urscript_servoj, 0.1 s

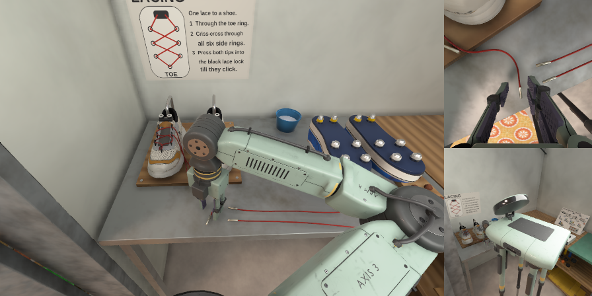R joints 83 92 -75 137 102 -99 -80, 535 -83 35, 0 0 -100, -71 -71 0, 36. Torso joints 599. Base. Head -17 41. Camera 236 -25 517, 72 -22 -66, -29 -96 0
servoj([1.4519, 1.5998, -1.3088, 2.3909, 1.7814, -1.7270, -1.3975])
rq_move(178)
set_torso([0.599])
set_base([0.000, 0.000, 0.0000])
set_head([-0.2987, 0.7216])

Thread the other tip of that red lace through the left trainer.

servoj([1.4629, 1.5756, -1.3411, 2.4093, 1.7442, -1.7201, -1.4365])
rq_move(223)
